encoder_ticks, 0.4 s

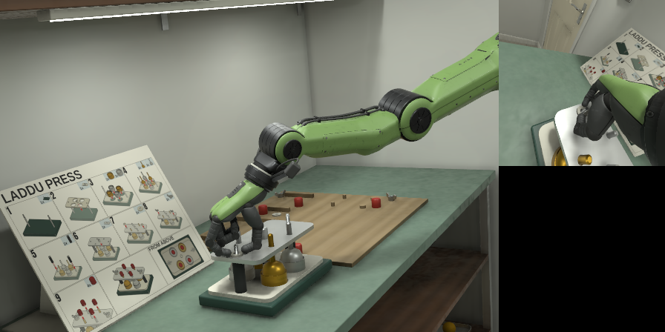R joints 64 23 28 -57 21, 728 -456 99, 5 3 -100, 78 -62 2, 9, tips 17 30 107, 18 63 108, 6 45 63, -10 43 56. Torso joints 729. Base. Camera 1595 390 521, -72 -66 -21, -66 75 -10
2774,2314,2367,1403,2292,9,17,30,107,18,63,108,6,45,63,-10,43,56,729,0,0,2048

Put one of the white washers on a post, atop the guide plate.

2774,2315,2377,1392,2292,12,17,27,107,18,65,108,6,45,63,-10,43,56,729,0,0,2048
